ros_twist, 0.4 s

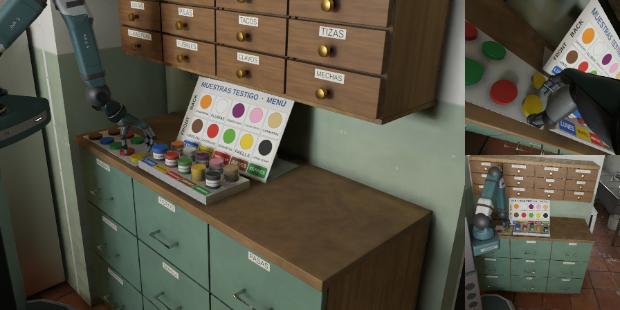R 348 328 889, 0 0 -100, 69 73 0, 57, tips 15 10 124, 22 83 125, 4 83 125. Base. Camera 1117 -1047 1500, -28 88 -38, 95 30 0

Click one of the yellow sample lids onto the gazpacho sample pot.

twist: {linear: {x: 0.002, y: 0.001, z: -0.049}, angular: {x: 0.00, y: 0.00, z: 0.00}}
gripper: {position: 0.051}
thumb: {thumb_x: 0.000, thumb_y: 0.014, thumb_z: 0.000}
index: {index_x: 0.000, index_y: -0.015, index_z: 0.000}
middle: {middle_x: -0.001, middle_y: -0.015, middle_z: 0.000}
cmd_vel: {linear: {x: 0.000, y: 0.000}, angular: {z: 0.000}}
